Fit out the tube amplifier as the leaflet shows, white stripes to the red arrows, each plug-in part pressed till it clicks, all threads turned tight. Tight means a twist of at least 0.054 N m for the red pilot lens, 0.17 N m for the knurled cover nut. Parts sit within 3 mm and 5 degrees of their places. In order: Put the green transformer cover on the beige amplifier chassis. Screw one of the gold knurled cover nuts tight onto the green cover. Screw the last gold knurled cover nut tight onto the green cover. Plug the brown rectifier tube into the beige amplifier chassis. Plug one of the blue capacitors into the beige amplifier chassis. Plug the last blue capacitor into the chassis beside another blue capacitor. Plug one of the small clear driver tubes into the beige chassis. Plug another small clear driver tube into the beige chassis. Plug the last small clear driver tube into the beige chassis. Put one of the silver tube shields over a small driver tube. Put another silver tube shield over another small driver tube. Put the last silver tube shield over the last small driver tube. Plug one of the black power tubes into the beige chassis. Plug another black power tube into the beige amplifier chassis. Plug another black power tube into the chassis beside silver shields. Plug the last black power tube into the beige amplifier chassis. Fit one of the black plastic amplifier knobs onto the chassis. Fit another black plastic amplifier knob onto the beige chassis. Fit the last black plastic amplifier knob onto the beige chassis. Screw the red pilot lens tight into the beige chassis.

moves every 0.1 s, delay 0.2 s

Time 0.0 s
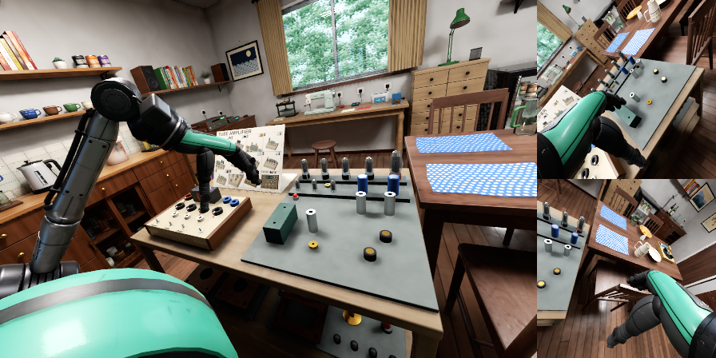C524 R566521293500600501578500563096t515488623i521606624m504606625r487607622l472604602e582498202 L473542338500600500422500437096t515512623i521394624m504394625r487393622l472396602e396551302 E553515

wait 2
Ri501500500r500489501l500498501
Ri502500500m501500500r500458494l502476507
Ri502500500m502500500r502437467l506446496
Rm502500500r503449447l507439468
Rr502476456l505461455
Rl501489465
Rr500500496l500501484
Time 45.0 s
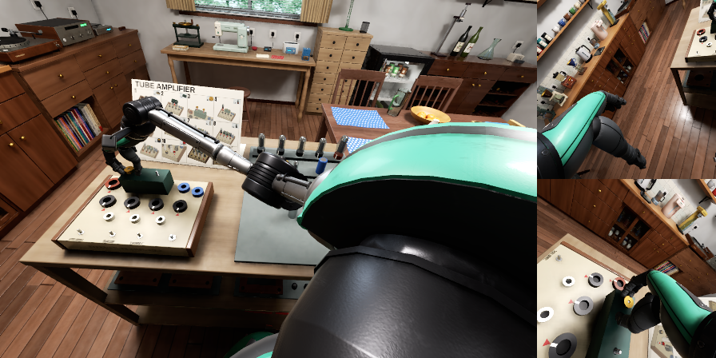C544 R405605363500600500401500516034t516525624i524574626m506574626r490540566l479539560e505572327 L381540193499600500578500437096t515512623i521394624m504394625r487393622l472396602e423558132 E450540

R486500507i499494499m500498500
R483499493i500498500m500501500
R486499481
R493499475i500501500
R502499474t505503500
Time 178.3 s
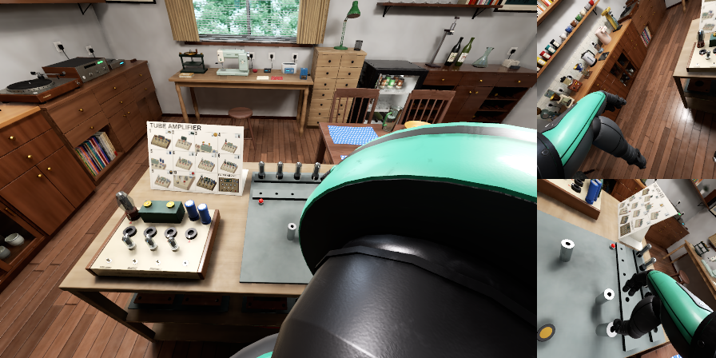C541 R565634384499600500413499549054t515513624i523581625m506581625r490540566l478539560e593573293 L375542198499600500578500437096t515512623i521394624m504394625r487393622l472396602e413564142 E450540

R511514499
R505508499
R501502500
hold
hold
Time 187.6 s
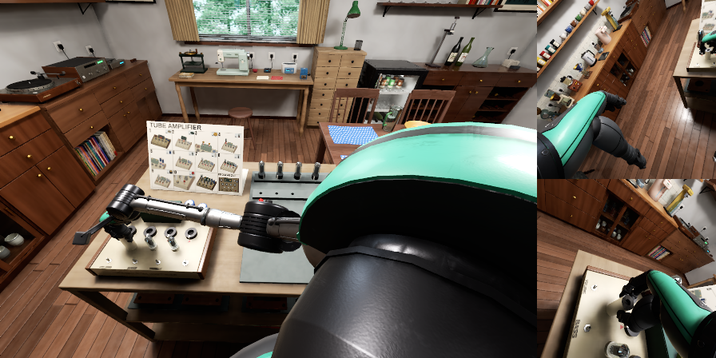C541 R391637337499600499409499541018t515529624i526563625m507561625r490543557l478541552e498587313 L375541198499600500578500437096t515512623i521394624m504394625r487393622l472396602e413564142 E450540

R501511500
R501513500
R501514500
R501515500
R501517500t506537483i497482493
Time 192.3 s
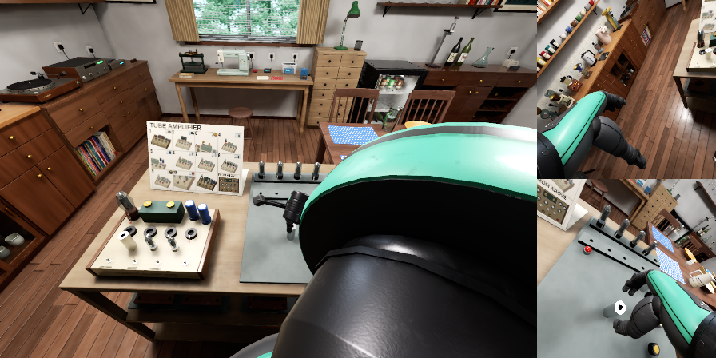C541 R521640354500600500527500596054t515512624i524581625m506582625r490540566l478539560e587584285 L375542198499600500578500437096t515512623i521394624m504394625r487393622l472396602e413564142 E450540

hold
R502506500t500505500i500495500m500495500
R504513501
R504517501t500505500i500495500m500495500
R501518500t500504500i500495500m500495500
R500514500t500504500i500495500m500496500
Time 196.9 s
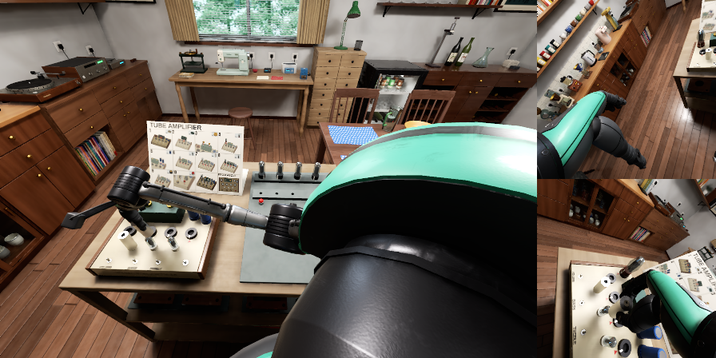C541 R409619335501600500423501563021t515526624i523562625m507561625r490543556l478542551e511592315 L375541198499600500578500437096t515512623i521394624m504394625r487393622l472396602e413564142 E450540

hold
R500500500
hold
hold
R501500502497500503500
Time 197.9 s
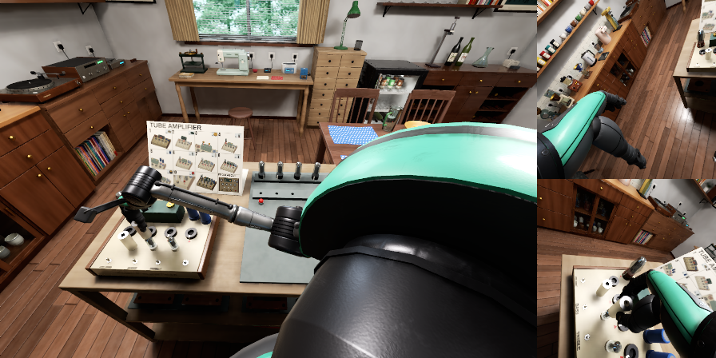C541 R409620336491599490423499563021t515526624i523562625m507561625r490543556l478542551e515594314 L375541198499600500578500437096t515512623i521394624m504394625r487393622l472396602e413564142 E450540

hold
hold
R500502500
R500505499499500500500
R500511499
R500515500
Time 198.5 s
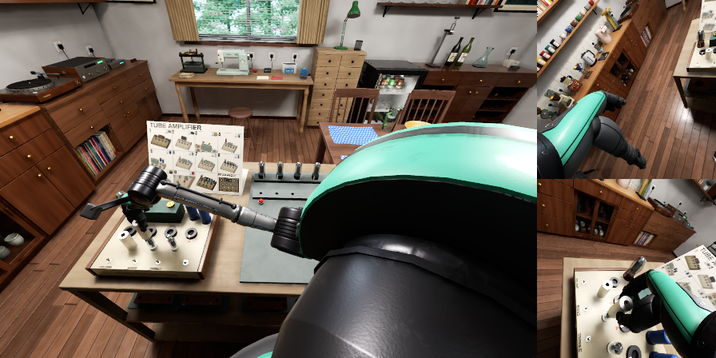C541 R409621337490599489423499563021t515526624i523562625m507561625r490543556l478542551e516594314 L375541198499600500578500437096t515512623i521394624m504394625r487393622l472396602e413564142 E450540

R500517500
R500517500
R501517500t500513497i500495499m499493497
R501515499
R500509500
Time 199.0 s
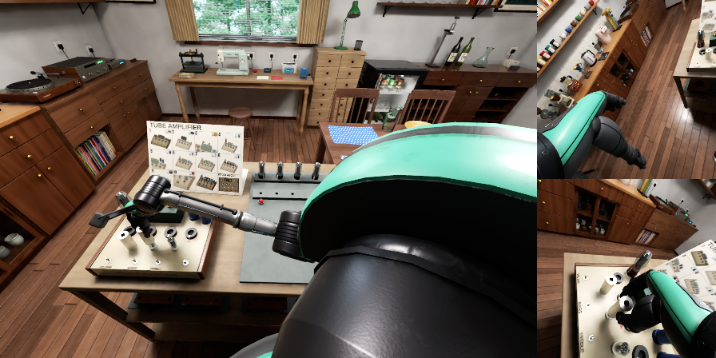C541 R409629336490599489423499563021t515526624i524562625m507561625r490543556l478542551e517596312 L375541198499600500578500437096t515512623i521394624m504394625r487393622l472396602e413564142 E450540

R500503500
hold
hold
R500500500500500501500
R500501500499500502500
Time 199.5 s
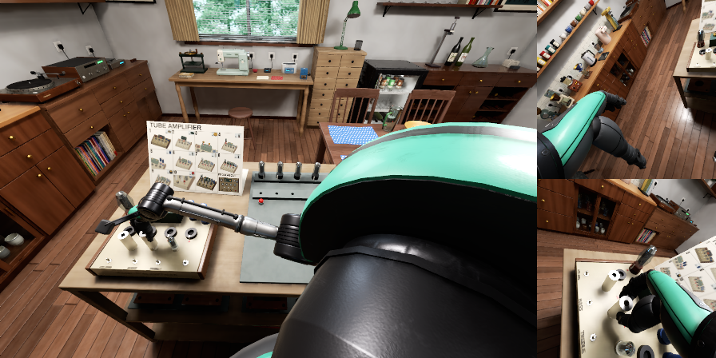C541 R409633336490599489423499563021t514526624i524562625m506561625r490543556l478542551e517596312 L375541198499600500578500437096t515512623i521394624m504394625r487393622l472396602e413564142 E450540

R500502500499500502500
R501503500499500501500
R501504500
R500504500e501499502
R500504500e501499502
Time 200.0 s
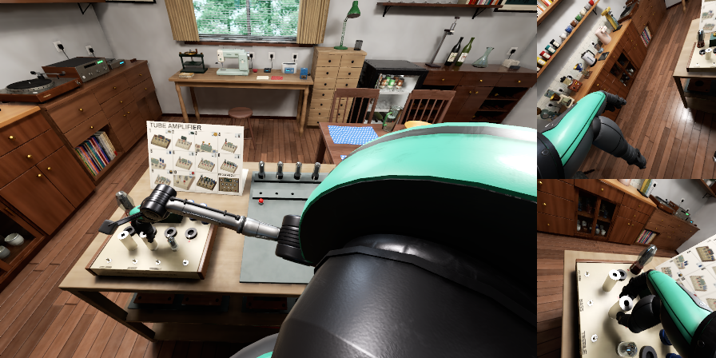C541 R409634336487598487423498563021t514526624i524562625m506561625r490543556l478542551e518597311 L375541198499600500578500437096t515512623i521394624m504394625r487393622l472396602e413564142 E450540

R500504500e501499501
R500503500e501500500
Rt502513496
hold
hold
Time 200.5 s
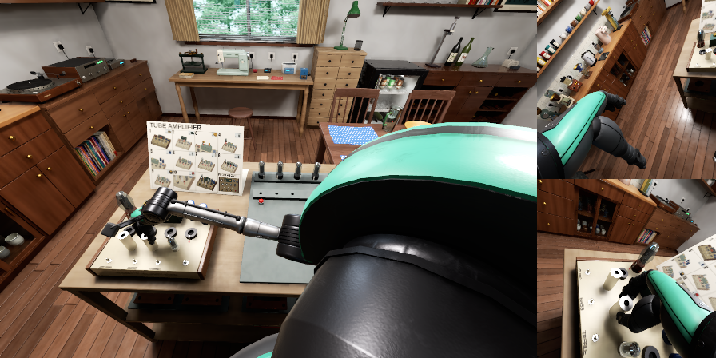C541 R409636336488598487423498563021t514526624i524562625m506561625r490543556l478542551e518596312 L375541198499600500578500437096t515512623i521394624m504394625r487393622l472396602e413564142 E450540

hold
Rt502516496i498493498m500492497r500500501
R500500500t503528490i497487495m499486493l500500501
R501501500t504534486i497483493m499483491
R501503500t504534486
R500505500t504535485i497482493m500482491r500500499
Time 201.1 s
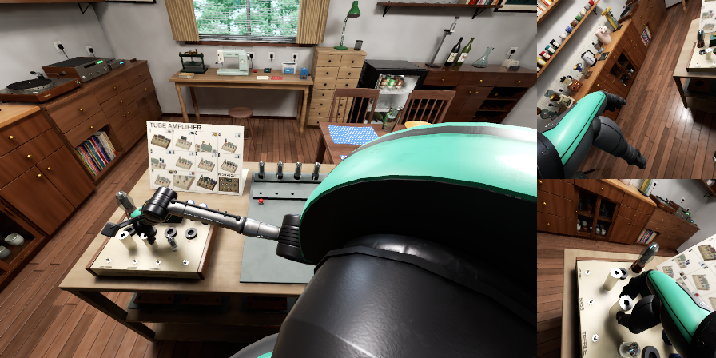C541 R409636336487598487423498563020t515527624i523562625m505561625r490543556l478542551e518596312 L375541198499600500578500437096t515512623i521394624m504394625r487393622l472396602e413564142 E450540

R500506500l501500499
R501507500
R501510500
R501512500
R501514500
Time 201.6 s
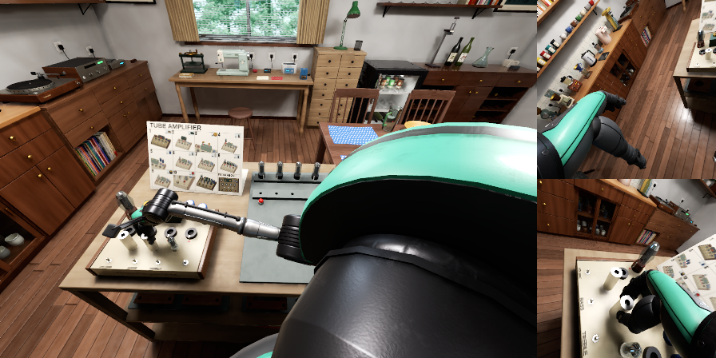C541 R408637337487598488423497563019t515528624i523562625m504561624r490543556l478542551e518597312 L375541198499600500578501437096t515512623i521394624m504394625r487393622l472396602e413564143 E450540

R502515500
R502516500t504537485m501484493
R501518500
R501517500
hold
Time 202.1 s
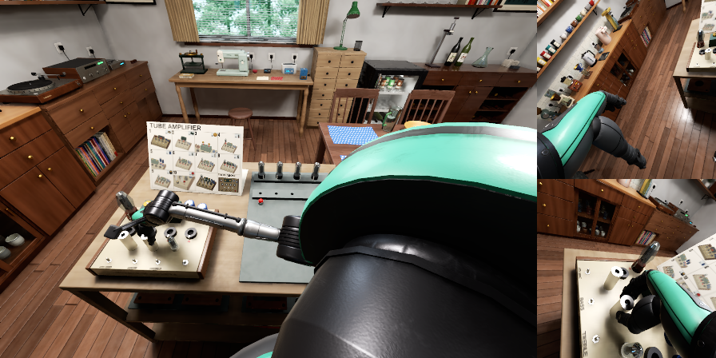C541 R408639337486598488423497563019t517527624i523562625m505560624r490543556l478542551e518597312 L375541198499600500578501437096t515512623i521394624m504394625r487393622l472396602e413564143 E450540

hold
R501506499t501520494i499491497m500492497
R501501499t500499500i500499500m500499500
R500500499i500501500m500501500
R500499499t500498500
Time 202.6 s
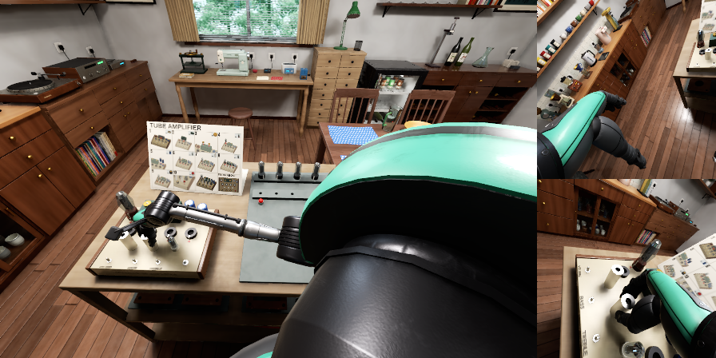C541 R409639336487598488423498564020t517526624i523562625m505560624r490543556l478542551e518597311 L375541198499600500578500437096t515512623i521394624m504394625r487393622l472396602e413564142 E450540

R501492499t500499500i500502500m500502500
R501483500t500498500i500502500m500503500
R502472502500501500500t499493500i500509500m500511500r500500503l500499503
R506466505500502500500t499489500i500515500m501518500r500499504
R519469514500505499500t498490500i500515500m501516501r500498507l501498506
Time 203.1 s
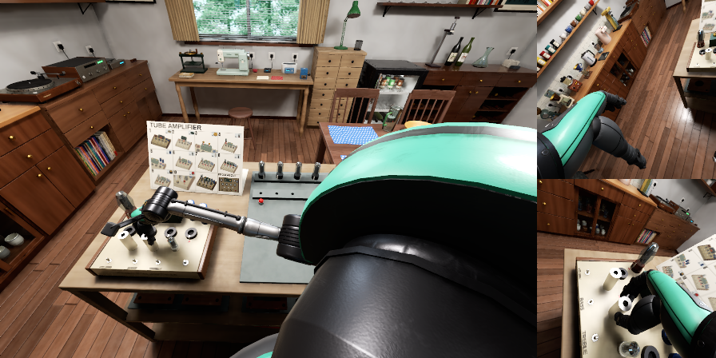C541 R409632336487598488423498564029t517522624i523567625m505565624r490543556l478542551e518596312 L375541198499600500578500437096t515512623i521394624m504394625r487393622l472396602e413564142 E450540

R533475523500507498500i500509500l500499504
R542483528501507498500r500500504l500500503
R545489529501507498500r500500502l500500502
R547494528500507498500r500500502
R548497526500507498500
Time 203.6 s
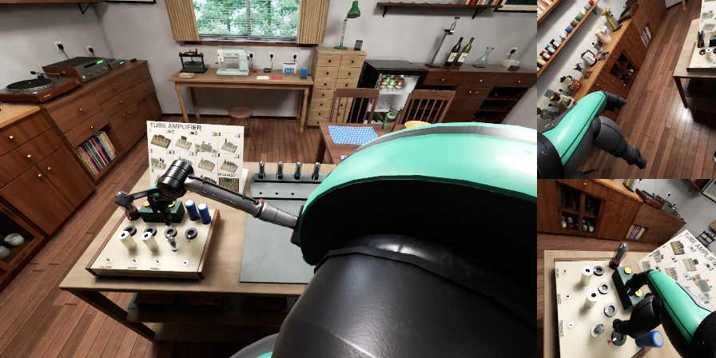C541 R429620350488599490432499573055t515512624i523581625m506581625r490541564l478540558e530594317 L375541198499600500578500437096t515512623i521394624m504394625r487393622l472396602e413564142 E450540

R549499525501508497500r500499502l500500501
R549500524501508497500e539490503
R549501522501507498500
R550503521501507498500l501499501
R551504520500508498500
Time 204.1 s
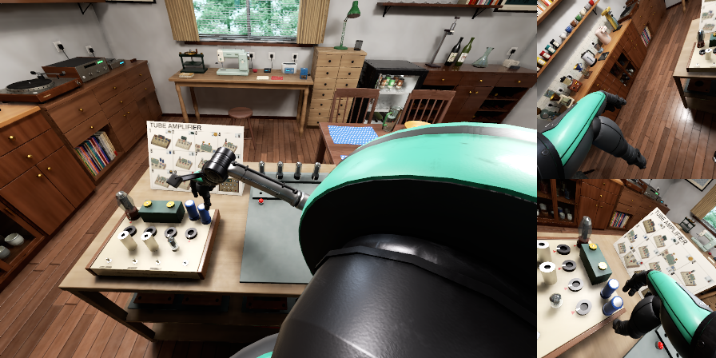C541 R453620362490599493442500582055t515512624i523581625m506581625r490540566l478540559e552590319 L375541198499600500578500437096t515512623i521394624m504394625r487393622l472396602e413564142 E450540

R551504519500508498500
R551505517501507498500
R551506517501507498500
R552506515501508497500
R553507514501508497500
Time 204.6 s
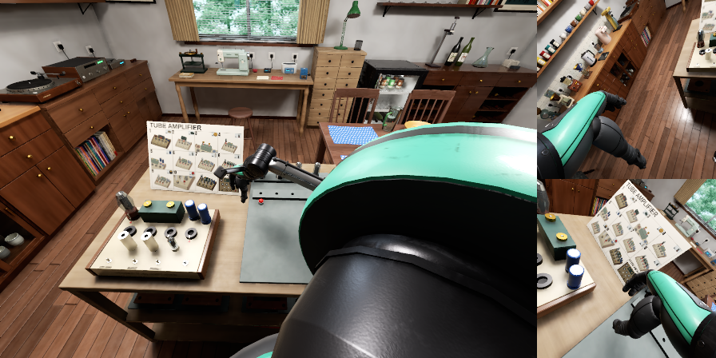C541 R484623374492600496456500590055t515512624i523581625m506581625r490540566l479539560e572584313 L375541198499600500578500437096t515512623i521394624m504394625r487393622l472396602e413564142 E450540

R552508513500507498500
R552508512500507498500
R553509510501508497500
R553509509501508497500
R553510507501508498500
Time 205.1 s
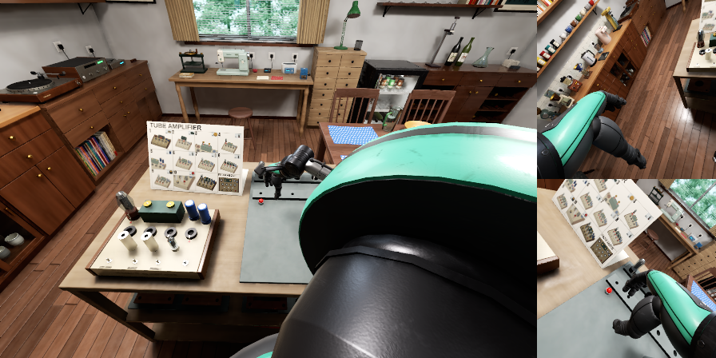C541 R510627380495600497468501595055t515512624i523581625m506581625r490540566l479539560e584581300 L375541198499600500578500437096t515512623i521394624m504394625r487393622l472396602e413564142 E450540

R553511506501508498500
R554512504501508498500e512494478
R552513503501507498500
R546513501501506498500
R539512500500506498500
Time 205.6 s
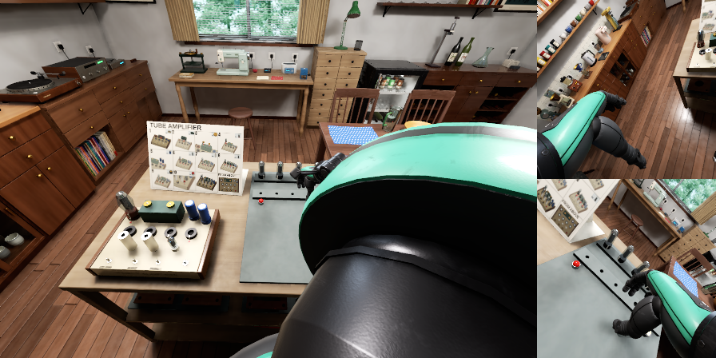C541 R539633383498600500482500598055t515512624i523581625m506581625r490540566l479539560e591579288 L375541198499600500578500437096t515512623i521394624m504394625r487393622l472396602e413564142 E450540

R528512500500504498500
R518511500500502499500
R509507499
hold
R500500500
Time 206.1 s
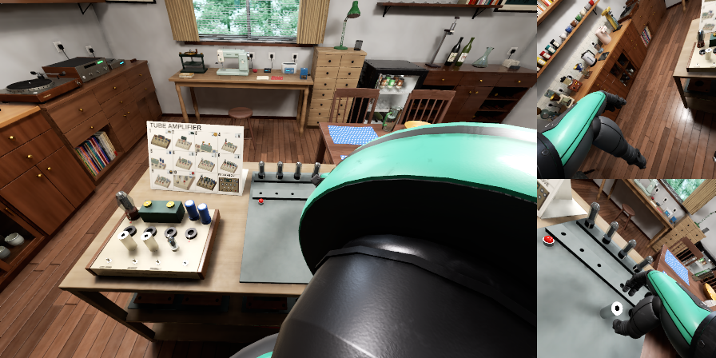C541 R553639383500600500488500599055t515512624i523581625m506581625r490540566l479539560e592579283 L375541198499600500578500437096t515512623i521394624m504394625r487393622l472396602e413564142 E450540

hold
R500501500t500503500i500497500m500497500
R499507500t500505500i500495500m500495500
R498514500t500505500m500495500
R499519500t500504500i500495500m500495500
R500520500t500504500i500495500m500495500
R500515499t500504500i500495500m500495500
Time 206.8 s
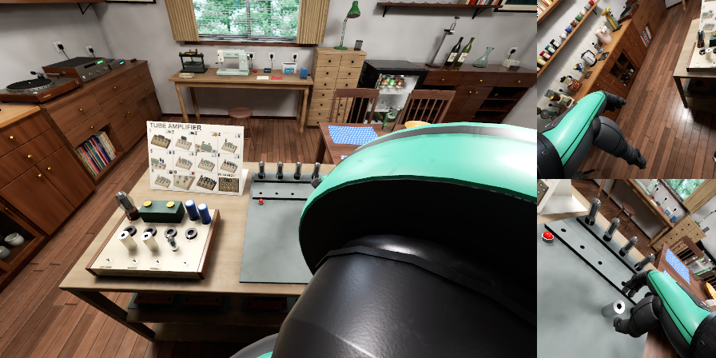C541 R552643383500600500488500599045t515516624i523577625m506576625r490540566l479539560e591580283 L375541198499600500578500437096t515512623i521394624m504394625r487393622l472396602e413564142 E450540

R500509500t500504500i500495500m500495500
R500504500t500504500i500496500m500495500
Rt500504500i500496500m500495500
Rt500504500i500496500m500495500
Rt500504500i500496500m500495500
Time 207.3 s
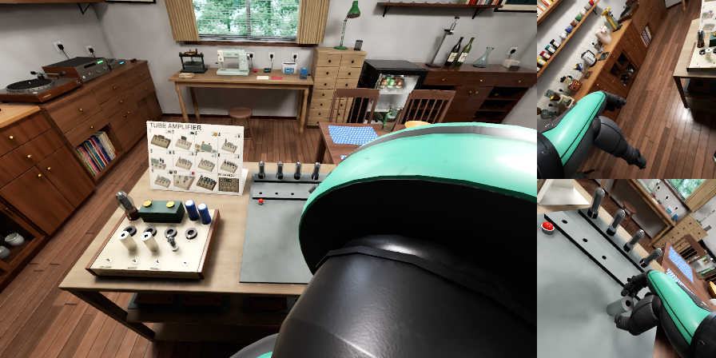C541 R552649383500600500488500599032t515522624i523569625m506569625r490540566l479539560e589582283 L375541198499600500578500437096t515512623i521394624m504394625r487393622l472396602e413564142 E450540

Rt500504500i500495500m501495500
Rt500504500i500495500m501495500
Rt499499500i500495500m500500499
Rt500504499i500499500m500498499r500500499
Rt500511498i500498499m499496498r500500498l500501498
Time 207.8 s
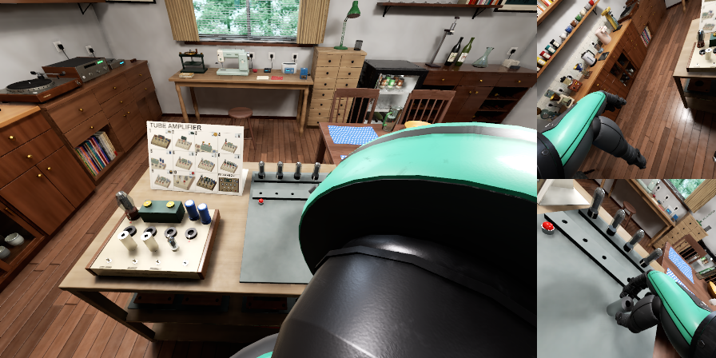C541 R552649383500600500488500599023t516525625i523563626m507563626r490540566l479539560e589582283 L375541198499600500578500437096t515512623i521394624m504394625r487393622l472396602e413564142 E450540

Rt501515496i499497498m500494498r500500497l500500497
R500494500t501510497m500495498r500500497l501500497
R498486500t501510498i499494498m500493498r500500497l501500497
R492479500r500500497
R483474501t501511498r500500497l500500498
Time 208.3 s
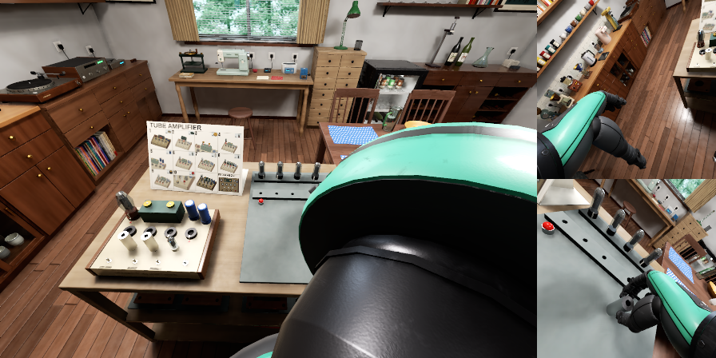C541 R552647383500600500488500599021t516527624i523564625m506563625r490540563l479539557e590581283 L375541198499600500578500437096t515512623i521394624m504394625r487393622l472396602e413564142 E450540

R470472501500499500500t501512497r500500497l500500498e499499510
R460472500l500500498e497500515
R454475497500499500500t501513497i499494499r500501497l500501498
R451479496500499500500t501514496i499493498m500493497l500501498
R450481494500498500500t501515496
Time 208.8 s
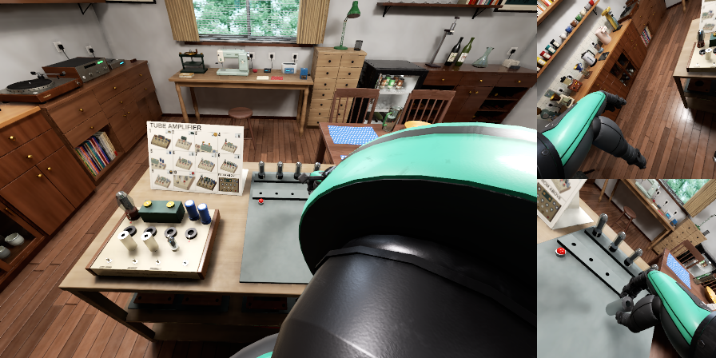C541 R538634382500600500487500599021t516527624i524563625m506562626r491539559l479539553e588582288 L375541198499600500578500437096t515512623i521394624m504394625r487393622l472396602e413564142 E450540

R449482492r499501499l500501499
R449484491
R450486490499499500500e482503528
R450487488499498500500r500502499l500501499e480502528
R449488486e476505526
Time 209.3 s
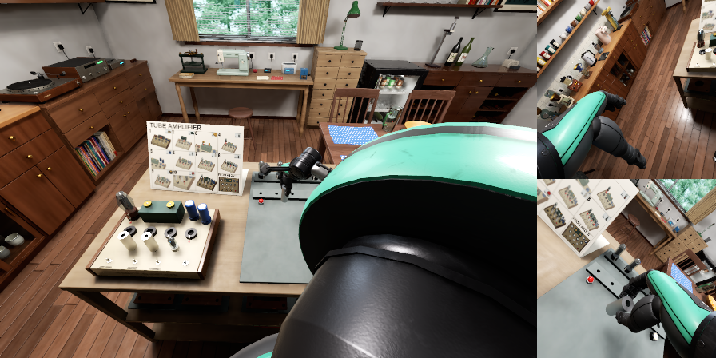C541 R511624378500600500485500599020t516527624i524563625m507562625r490541557l478541551e580585302 L375542198499600500578500437096t515512623i521394624m504394625r487393622l472396602e413564142 E450540

R449489484500499501500e472507524
R450490483500499501500
R451491482
R451492480499498501500
R451493479
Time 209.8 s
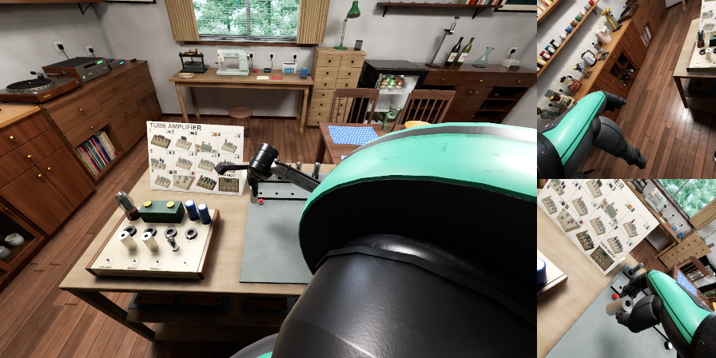C541 R483618370500600500483500599020t516527624i524563625m507562625r490543556l478542551e563589314 L375542198499600500578500437096t515512623i521394624m504394625r487393622l472396602e413564142 E450540

R452494477500498500500
R452494475
R453496474500499501500
R454497473499499501500
R455499472499498500500
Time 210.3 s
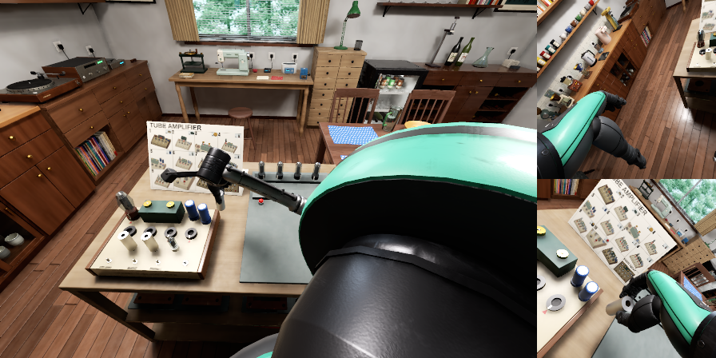C541 R457614357500600500480500598020t516527624i524563625m507562625r490543556l478542551e539594317 L375541198499600500578500437096t515512623i521394624m504394625r487393622l472396602e413564142 E450540

R456501470
R459504470500499501500
R465506472500499501500e471500491
R473509477
R482511484
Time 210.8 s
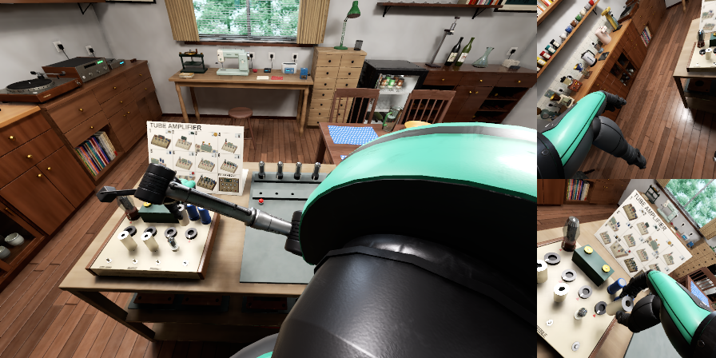C541 R433615341500600500478500598020t516527624i524563625m507562625r490543556l478542551e519596312 L375542198499600500578500437096t515512623i521394624m504394625r487393622l472396602e413564142 E450540

R490512491
R496507496
hold
R501500500500499500500
hold
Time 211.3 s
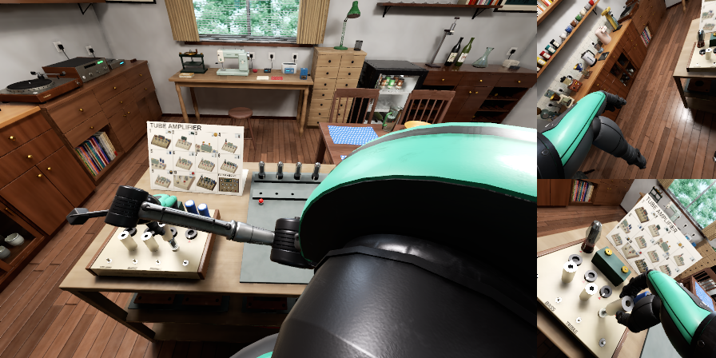C541 R426620335500600500478500597020t516527624i524563625m507562625r490543556l478542551e514597309 L375542198499600500578500437096t515512623i521394624m504394625r487393622l472396602e413564142 E450540

R500500500
R500500500
R501503501500500499500
R502507503501500498500
R502512502501500498500
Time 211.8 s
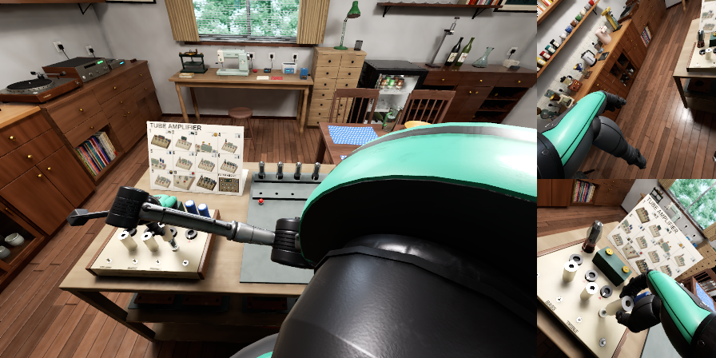C541 R427621335501600500477500597020t516527624i524563625m507562625r490543556l478542551e515597310 L375542198499600500578500437096t515512623i521394624m504394625r487393622l472396602e413564142 E450540

R501516500
R500517500
R500517500
R500517500
R500516500
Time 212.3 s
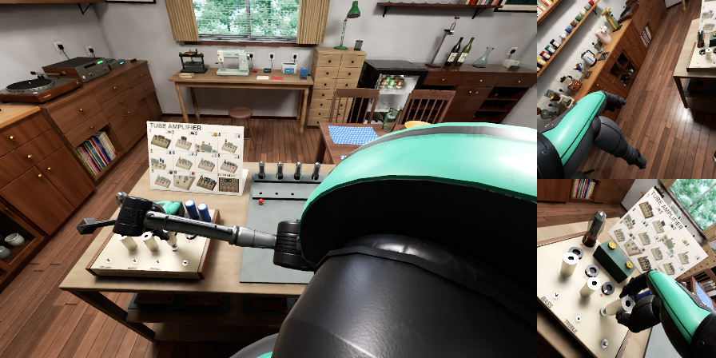C541 R427629336502600501477500597020t516527624i524563625m507562625r490543556l478542551e516598308 L375542198499600500578500437096t515512623i521394624m504394625r487393622l472396602e413564142 E450540

R500510500
hold
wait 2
R500500500
R500501500
R500502500
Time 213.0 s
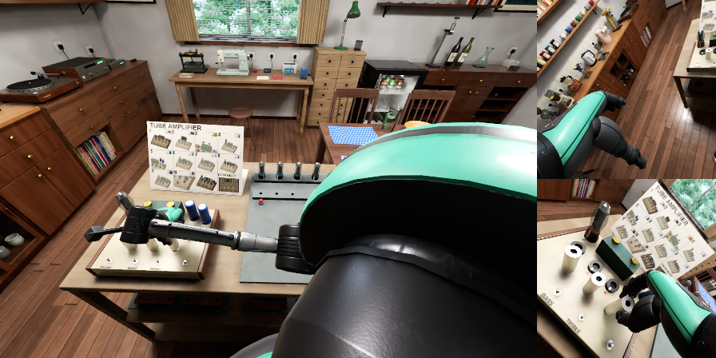C541 R427633336502600501477500597020t516527624i524563625m507562625r490543556l478542551e517599307 L375542198499600500578500437096t515512623i521394624m504394625r487393622l472396602e413564142 E450540

R500503500
R500504499
R500504499
R500504500
R500504501
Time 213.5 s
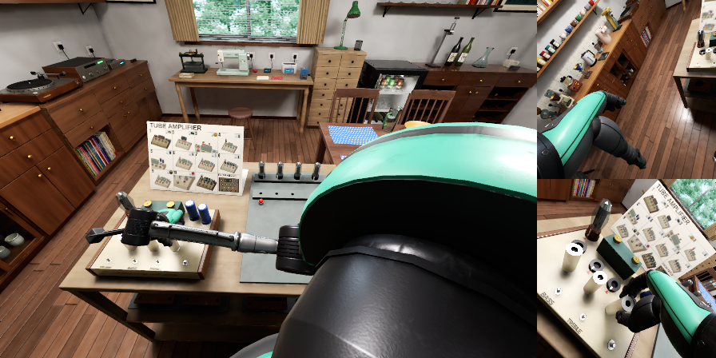C541 R427635336502600501477500597020t516527624i524563625m507562625r490543556l478542551e517599307 L375542198499600500578500437096t515512623i521394624m504394625r487393622l472396602e413564142 E450540

hold
R500501500
hold
Rt502515496m499493497
hold
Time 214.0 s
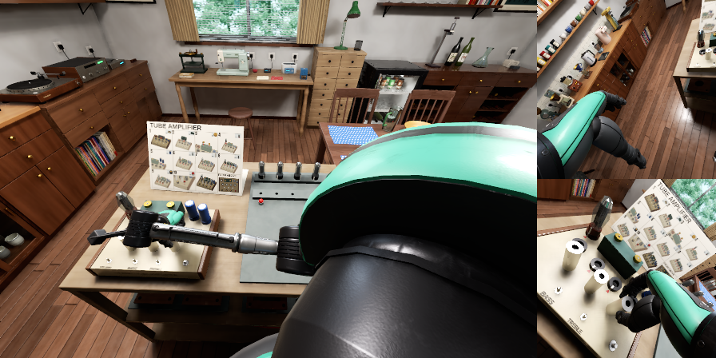C541 R427636336502600501477500597020t516527624i524563625m507562625r490543556l478542551e517599306 L375542198499600500578500437096t515512623i521394624m504394625r487393622l472396602e413564142 E450540

Rt503524492i498488496m499488495r500500501l500500501
Rt504536485i497482494m499483492
R500501500t504537484i497481493
R500504500i497480493m500483492r500500499
R501505500i497480492m500482491
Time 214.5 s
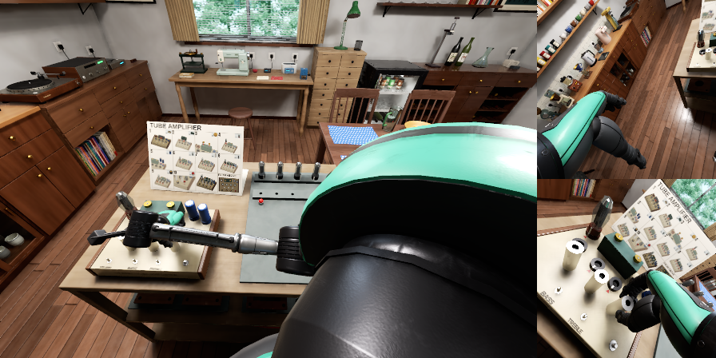C541 R427637336502600501477500597018t517529624i524563625m505561625r490543557l478542551e517599306 L375542198499600500578500437096t515512623i521394624m504394625r487393622l472396602e413564142 E450540

R501507500
R501510500
R501511500500500499500t503536484i496479492m501484492l501500499
R501513500
R501514500
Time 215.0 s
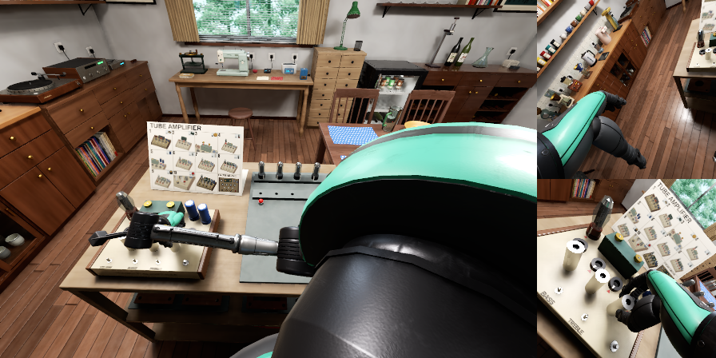C541 R426638336502600502477499597017t517529624i525562625m503559624r490543556l478542551e517599307 L375542198499600500578501437096t515512623i521394624m504394625r487393622l472396602e413564143 E450540

R500515500t503536484i495482493
R500517500
R500516500
Re502500502
hold
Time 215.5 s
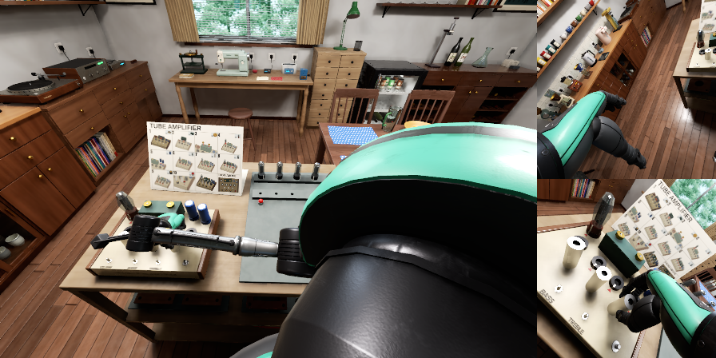C541 R426640336502600502477498597017t516528624i524563625m504558623r490542556l478542551e517600306 L375542198499600500578501437096t515512623i521394624m504394625r487393622l472396602e413564143 E450540

hold
hold
R500506500t501520494i499490497m501492497
R500501500t500501500i500499500m500499500
R500500500t500499500i500501500m500501500
R500499500t500499500i499501500m500502500
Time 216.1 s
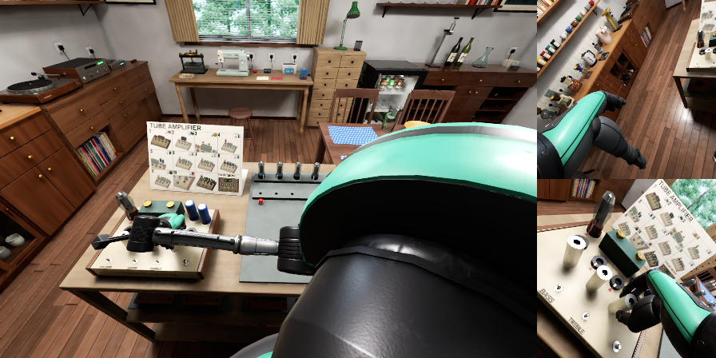C541 R426640336502600502477499597018t516528624i524563625m504559624r490542556l478542551e517599307 L375541198499600500578501437096t515512623i521394624m504394625r487393622l472396602e413564143 E450540

R500492500t500499500i499502500m500502500
R500483500t500498500i500503500m500503500
R500472501t500493499i500508499m500510500r500500503l500499503
R502464503t500489500i500513500m501516501r500499504
R510460511t500487500i500514500m502518501r500498507l501498506
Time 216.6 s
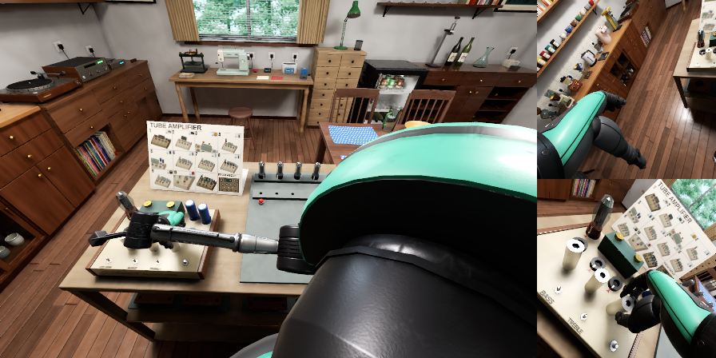C541 R427634336502600501477499597025t516524625i523567626m503562624r490542556l478542551e517598308 L375541198499600500578500437096t515512623i521394624m504394625r487393622l472396602e413564142 E450540

R518459521t499492500m502512501l500499503
R526465529m502506500r500500504
R532473534500500500500r500500502l500500502e524491520
R535480538r500500502
R535484540
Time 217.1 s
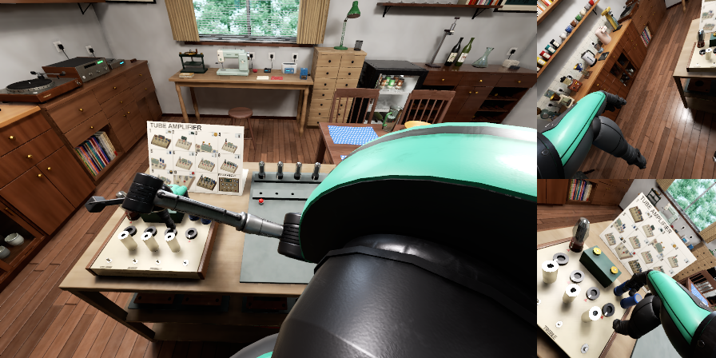C541 R438613348502600501477499597055t515512624i524582625m506582625r490541564l478540556e523595316 L375542198499600500578500437096t515512623i521394624m504394625r487393622l472396602e413564142 E450540

R536489540r500500502l500500502
R536492540500500500500
R536494541
R537496541l501499501
R538498541e530488507
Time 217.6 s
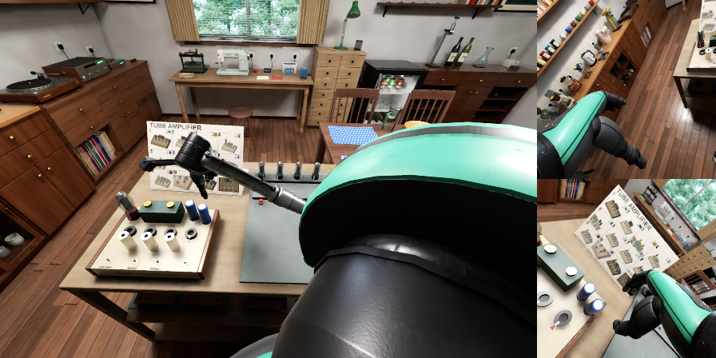C541 R457608370502600501476500597056t515511624i524582625m506582625r490541566l478540559e539590322 L375542198499600500578500437096t515512623i521394624m504394625r487393622l472396602e413564142 E450540

R537499541500500501500
R537501541
R537503541
R537504541
R537506540
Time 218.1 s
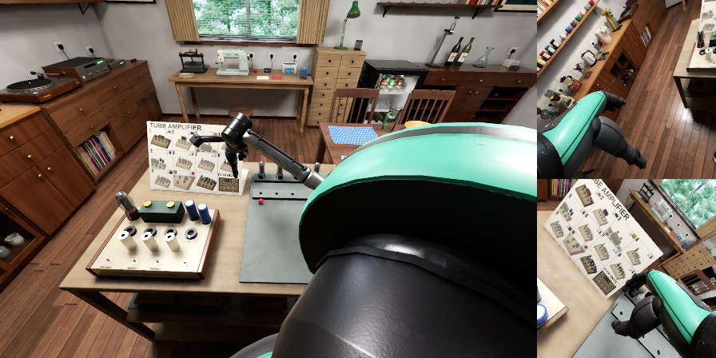C541 R475608390501600500476500597056t515511624i524582625m506582625r490541566l479539560e552584325 L375542198499600500578500437096t515512623i521394624m504394625r487393622l472396602e413564142 E450540

R537508540
R536510540
R536512540
R536513539501500500500
R535517538
